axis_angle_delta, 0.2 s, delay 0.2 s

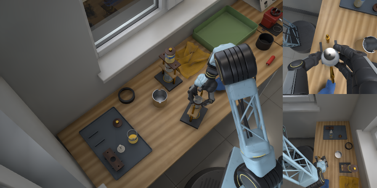R 410 -351 191, 10 38 -92, 96 -27 0, 47, tips 0 -35 175, 30 19 178, 0 35 178, -30 21 178. Camera 340 422 1564, 24 -43 -87, -91 -41 -5

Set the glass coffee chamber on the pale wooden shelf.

position: -0.1 0.2 -0.2; rotation: -1.00 -0.01 -0.01 2.1; gripper: 3.2; thumb: 0.0 1.1 -0.3; index: 0.0 -0.5 -0.2; middle: 0.0 -0.6 -0.1; ring: 0.0 -0.5 -0.1
